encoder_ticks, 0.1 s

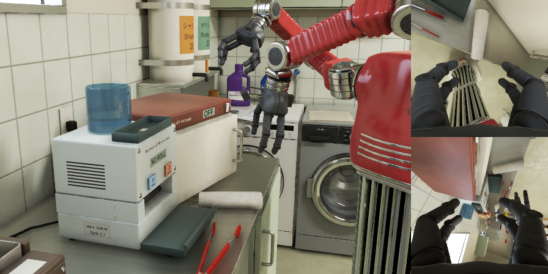R joints 78 119 -38 128 122 -70 -109, 325 -433 399, 68 23 -69, -53 81 -26, 71, tips 18 -44 147, 18 44 147, -18 44 147, -18 -44 147. L joints 130 -3 -114 93 -48 51 -34, 398 -170 217, 2 -28 -96, -39 -88 25, 80, tips 18 48 146, 18 -48 147, -18 -48 147, -18 47 147. Torso joints 478. Camera 1122 782 527, -48 -84 -25, -87 50 0
2941,3403,1621,3507,3433,1256,803,71,18,-44,147,18,44,147,-18,44,147,-18,-44,147,3532,2012,750,3112,1506,2630,1656,80,18,48,146,18,-48,147,-18,-48,147,-18,47,147,478

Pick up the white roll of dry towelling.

3033,3439,1505,3541,3449,1333,694,72,18,-44,147,18,44,146,-18,44,146,-18,-44,146,3474,1974,713,3090,1470,2555,1626,80,18,48,146,18,-48,147,-18,-48,147,-18,48,147,477
